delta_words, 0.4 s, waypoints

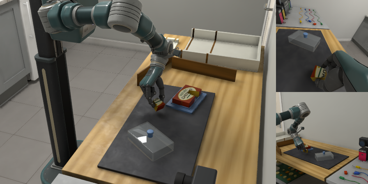R 71 706 1075, 25 91 -34, -78 -2 -62, 15, tips 15 26 124, 15 67 125, 6 45 63, -10 42 56, -22 41 51. Base. Camera 758, 0 52 85, 100 0 0

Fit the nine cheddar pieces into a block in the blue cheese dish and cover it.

R left 2 down 15 away 1 tipnear 14 tipright 11 close 15t501519495i503481494m500500500r499501499l500501500 B500500500
